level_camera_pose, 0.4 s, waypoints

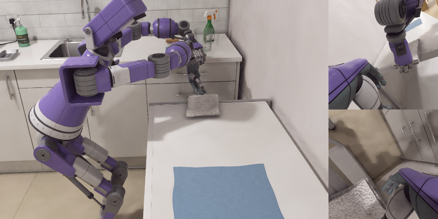R 161 668 1543, 44 59 -68, -1 75 66, 72, tips 15 3 125, 21 90 125, 4 91 125, -12 91 121. L 157 599 1762, 13 97 -22, -47 26 84, 45, tips 15 -17 125, 21 -77 126, 4 -77 125, -12 -77 121. Camera 712, -1 45 89, 100 3 0
R540667636544559432499575566072t500500500i500500500m500500500r500500500 L539650691513597478453526584045t500500500i500500500m500500500r500500500

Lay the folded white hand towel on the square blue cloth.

R540676634543558431499577564072 L539650691513597477453526584046i500501500
